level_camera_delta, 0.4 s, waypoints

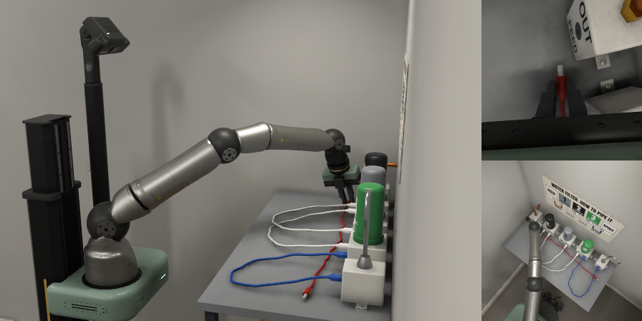R 345 558 1666, 30 93 23, 89 -19 -41, 14. Base. Camera 593, 0 25 97, 100 0 0

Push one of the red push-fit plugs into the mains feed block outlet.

R486485522516550521486 B500500500
